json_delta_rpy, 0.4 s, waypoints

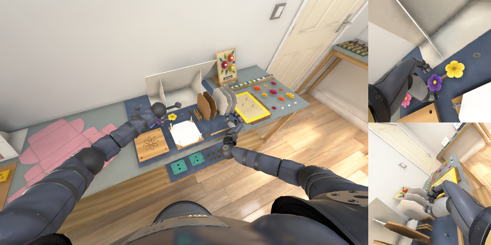R 573 -331 97, 99 12 1, 12 -99 1, 13, tips 15 33 125, 24 61 126, 6 61 125, -10 40 66, -21 39 59. L 639 63 43, 2 0 -100, -96 -27 -2, 67, tips 15 -6 124, 24 -87 125, 6 -88 125, -10 -40 66, -21 -39 60. Base. Head -8 53. Camera 124 -10 679, 59 -8 -80, -13 -99 0

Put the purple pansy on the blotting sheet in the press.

{"right": {"position": {"x": 2.9, "y": -2.6, "z": 0.7}, "rotation": {"roll": 0.6, "pitch": 0.4, "yaw": -0.5}, "thumb": {"thumb_x": -0.1, "thumb_y": 0.0, "thumb_z": 0.0}, "middle": {"middle_x": 0.0, "middle_y": -0.1, "middle_z": 0.0}, "ring": {"ring_x": -0.1, "ring_y": -0.1, "ring_z": -0.1}, "little": {"little_x": -0.4, "little_y": -0.1, "little_z": 0.0}}, "left": {"position": {"x": 0.1, "y": 0.4, "z": -19.7}, "rotation": {"roll": 0.5, "pitch": -0.1, "yaw": -0.5}, "grip": 0.69, "thumb": {"thumb_x": 0.0, "thumb_y": -0.2, "thumb_z": 0.0}, "index": {"index_x": 0.2, "index_y": 0.4, "index_z": 0.0}, "middle": {"middle_x": 0.0, "middle_y": 0.2, "middle_z": 0.0}, "ring": {"ring_x": 0.0, "ring_y": -0.2, "ring_z": 0.2}, "little": {"little_x": 0.2, "little_y": -0.4, "little_z": 0.9}}, "head": {"pan": 0.2, "tilt": 0.0}}
